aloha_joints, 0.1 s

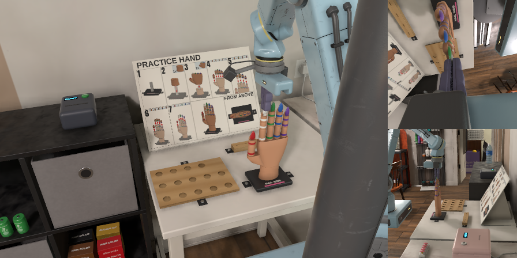R joints -63 17 -75 120 0 70 48, 417 -1 249, -4 1 -100, -100 0 4, 1. Torso joints 471. Base. Camera -216 359 608, 83 -23 -51, -28 -96 -3
[-1.092, 0.302, -1.308, 2.097, 0.003, 1.217, 0.837, 0.02, 0.471, 0.000, 0.000, 0.000]

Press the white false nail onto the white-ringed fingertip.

[-1.087, 0.305, -1.304, 2.101, 0.010, 1.211, 0.834, 0.00, 0.472, 0.000, 0.000, 0.000]
